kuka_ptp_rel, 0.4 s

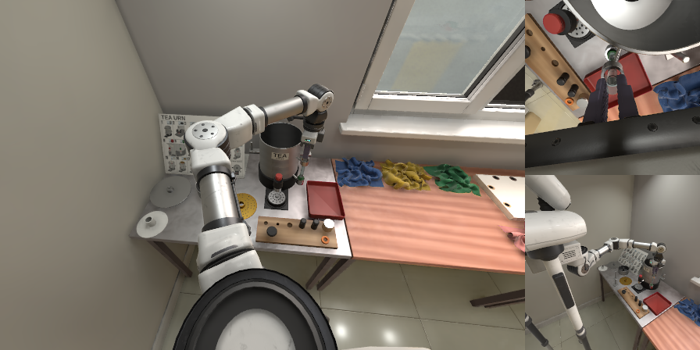R joints -20 96 90 83 84 90 -128, 782 -220 253, 1 0 -100, 90 -43 1, 13. Torso joints 673. Base. Camera 247 -6 743, 67 -5 -74, -8 -100 0

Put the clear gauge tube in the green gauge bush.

PTP_REL {A1 0.06, A2 -1.21, A3 1.16, A4 0.16, A5 1.05, A6 -1.30, A7 -0.14}
GRIP(8.8)
